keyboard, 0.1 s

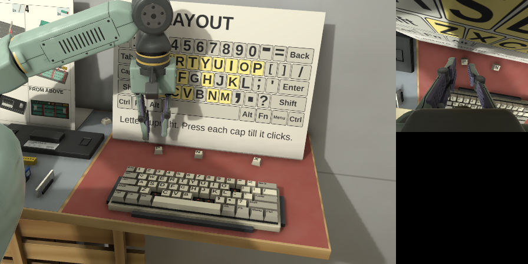R -74 412 719, 0 100 8, 100 0 5, 24. Camera 474, 2 50 86, 100 -4 0

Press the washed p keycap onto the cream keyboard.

> d1 f4 e1
